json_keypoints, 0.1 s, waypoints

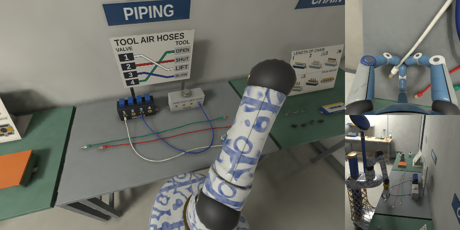R 342 -289 850, 0 -6 -100, 99 -16 1, 11, tips 0 -14 133, 12 8 132, -11 7 133. Base. Camera 15 132 1605, 63 -16 -76, -25 -97 0
{"arm": {"points": [342.3, -281.8, 969.6, 326.7, -286.2, 849.7, 357.7, -291.3, 849.9], "thumb": [0.0, -13.8, 132.8], "index": [12.2, 7.5, 132.4], "middle": [-11.0, 6.6, 132.8]}, "base": [0.0, 0.0, 0.000]}

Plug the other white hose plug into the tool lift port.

{"arm": {"points": [342.9, -282.1, 969.0, 332.3, -287.4, 849.1, 352.1, -290.5, 849.2], "thumb": [0.0, -13.0, 132.4], "index": [11.7, 6.3, 132.2], "middle": [-4.5, 2.6, 132.7]}, "base": [0.4, 0.0, -0.001]}
